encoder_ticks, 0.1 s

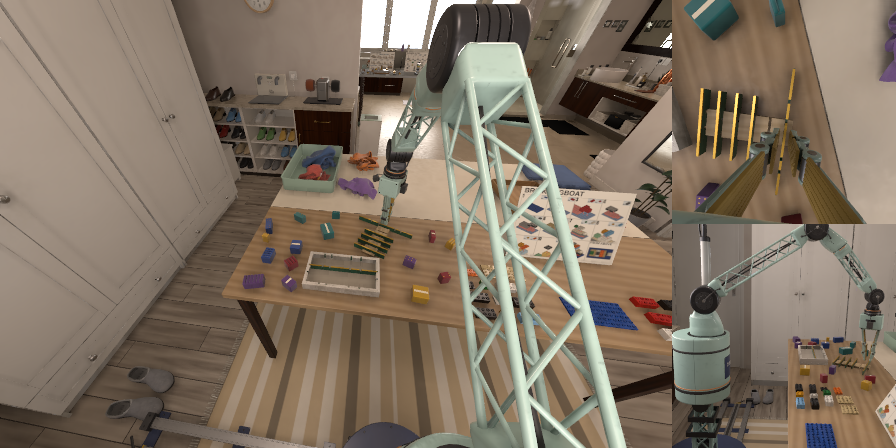R joints -6 52 87 0 41 -61, 906 94 71, 0 0 -100, 92 -40 0, 18. Torso joints 147. Base. Camera 63 221 783, 73 10 -67, 13 -99 0
1979,2643,3039,2050,2512,1359,18,147,0,0,2048

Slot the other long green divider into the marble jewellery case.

1979,2646,3039,2050,2508,1359,18,147,0,0,2048
